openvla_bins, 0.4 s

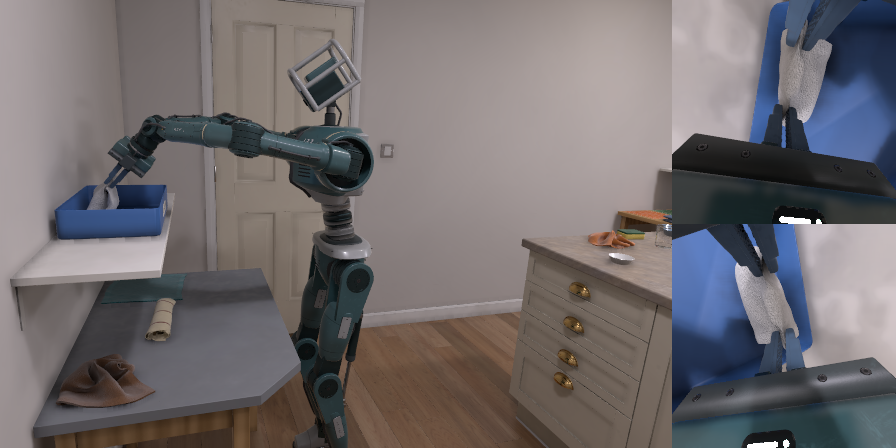R -685 -147 1427, -58 79 -21, -69 -61 -38, 7. L -657 -122 1343, -69 70 16, 70 60 39, 7. Base. Camera 1426, 4 -97 -24

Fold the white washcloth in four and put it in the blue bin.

148 146 139 139 136 95 13 148 145 139 139 137 94 13 128 128 128
